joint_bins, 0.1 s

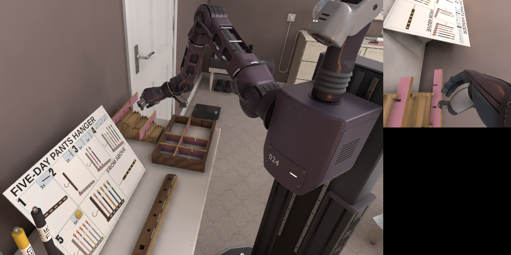R joints 0 125 -84 110 -64 -49 146, 228 -620 942, 20 -63 -75, 98 9 18, 15, tips 13 26 105, 20 53 105, 5 53 105, -8 33 56, -18 33 50. Torso joints 646. Base. Camera 585 283 1467, -46 -70 -54, -85 52 6

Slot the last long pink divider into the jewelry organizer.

128 125 139 116 144 147 138 46 128 128 128 128 128 128 128 128 128 128 128 128 128 128 128 128 128 128 128
